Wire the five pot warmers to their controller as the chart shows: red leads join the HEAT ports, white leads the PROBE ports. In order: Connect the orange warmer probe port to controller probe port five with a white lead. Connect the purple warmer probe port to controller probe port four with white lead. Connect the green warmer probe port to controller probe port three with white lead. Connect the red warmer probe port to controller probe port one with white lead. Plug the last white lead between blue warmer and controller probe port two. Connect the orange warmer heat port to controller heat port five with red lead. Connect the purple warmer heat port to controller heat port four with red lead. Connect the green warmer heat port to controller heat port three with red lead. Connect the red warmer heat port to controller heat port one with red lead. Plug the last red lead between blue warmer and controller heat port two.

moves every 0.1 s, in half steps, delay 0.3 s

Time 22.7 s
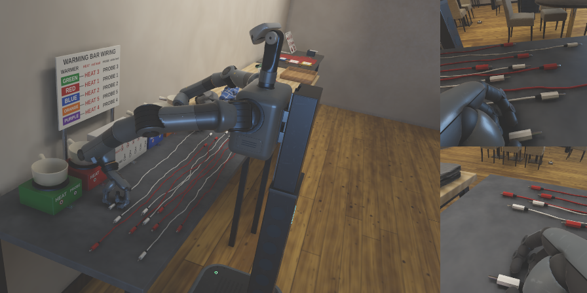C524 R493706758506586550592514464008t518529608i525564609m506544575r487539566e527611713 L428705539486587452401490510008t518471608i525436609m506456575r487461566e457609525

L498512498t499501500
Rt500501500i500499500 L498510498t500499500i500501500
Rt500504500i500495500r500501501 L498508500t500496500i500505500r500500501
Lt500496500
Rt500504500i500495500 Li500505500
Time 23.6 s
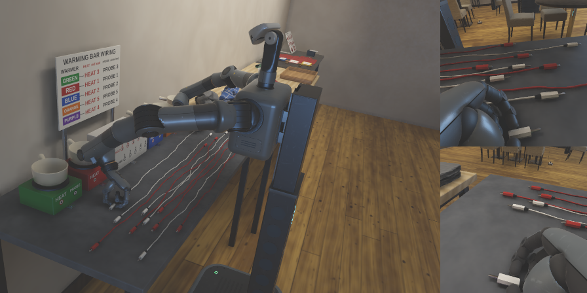C524 R493706758506587550592514464002t518533608i525558609m506544575r487540566e527611713 L428705539486587452401489510002t518467608i525442609m506456575r487460566e457609525

Rt501507497i500493497m500500497r500500497 Lt501493497i500507496m500500497r500500497
Rt501509496i499492496 Lt501492497i500508496
Rt501508497m500500497r500500497 Lt501492497m500500497r500500497
R496500501m500500497r500500497 L496500499m500500497r500500497
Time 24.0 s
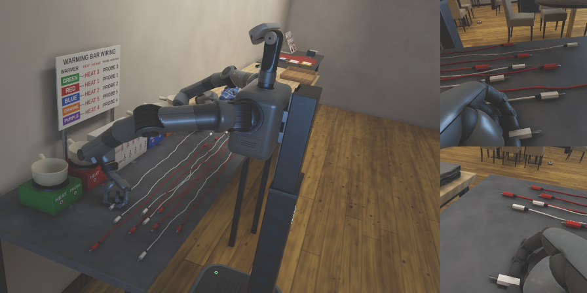C524 R493706758506587550592514464000t517533607i525556609m506544574r487540565e527611713 L428705539486586452401489510001t517467608i525444609m506456574r487460565e457609525

R495490503m500500497r500500497 L496490499m500500497r500500497
R498482502m500500497r500500497 L496482499m500500497r500500497
R502476500t502505499i500495498m500500497r500500497 L500478500t501495498i499505498m500500497r500500497
R503474496t502504499i500496498m500500497r500501498e500476502 L504472501t501496498i500504498m500500497
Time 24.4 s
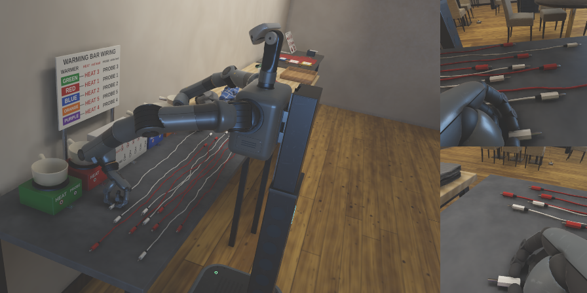C524 R493706758506586550592514464000t516534607i525555609m506544570r487540562e528610714 L428705539485586451401489510000t517466607i525445609m506456570r487460562e457608524

R501470496 L502468502m500500497r500499499
R497466493r500502500 L501468504
R497466493t501504498 L501466506r500498500
R499476496 L503476507
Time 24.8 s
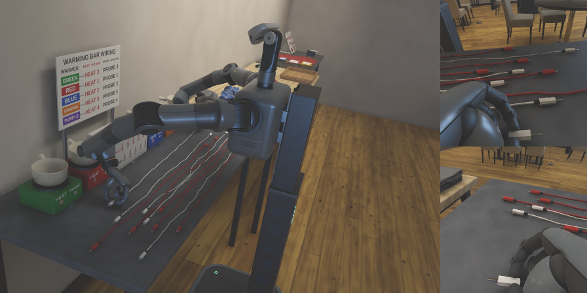C524 R493700758506586551592515464000t517534608i525555609m506544566r487541558e529605714 L428699539485586451401488510000t516466608i525445609m506456567r487460559e458605523

R500490498 L504490503
hold
hold
hold
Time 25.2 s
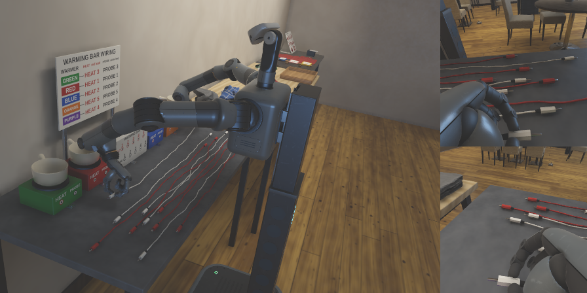C524 R493694757506586551592515464000t517534608i525555609m506544566r487542559e530602715 L428694540485586451401489510000t516466607i525445609m506456565r487458559e458602521

hold
R500494492500496500500t501505498i500495497m500500501 L505492513t502495498i500505497m500500501
R499488484500492500500t501508496i499492495 L512484529t502491496i499508495
R500486482500484498500t502512495i499489493m500501499 L517476544502508500500t502488494i499511493
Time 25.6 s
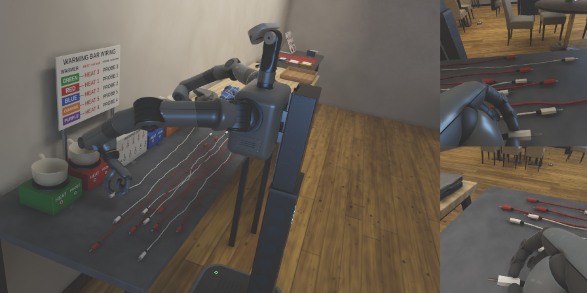C524 R492694757506586551592514464000t517534608i525555609m506544566r487542559e530602715 L428694540485586450401489510000t516466607i525445609m506456565r487458559e458602522

R498488481498478498500r500500499 L524472554504518501500m500500499r500500499
R498490481498474498500m500501498r500500498 L530466565506526501500m500500498r500500498e496470518
R498492481498472498500t503514493i499486491 L532466572508532502500
R500494480498474498500t502512494i499488492m500500499r500501499 L533470578510534502500t504487495i499512493
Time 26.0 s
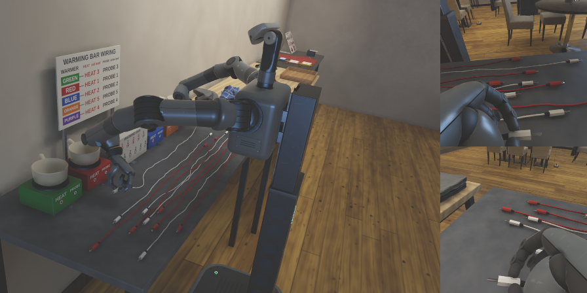C524 R492692754502586551595514473000t516534608i525555609m506545566r487542559e532597716 L431690548483586452402488514000t516466607i525445609m506456566r487458559e458599524

R498496479498474498500t503514493i499486491 L535476581510534500500t505485493i499514491
R498498479498474498500t503512495i499488493m500500499 L535484579508534500500t505483491i499516489m500499499
R498498479498472500500t503513494i499487492 L535492581508534502500t506480489i499518486
R499498477500472500500t503512494i499488492 L535498581510534502500t505483491i499516489
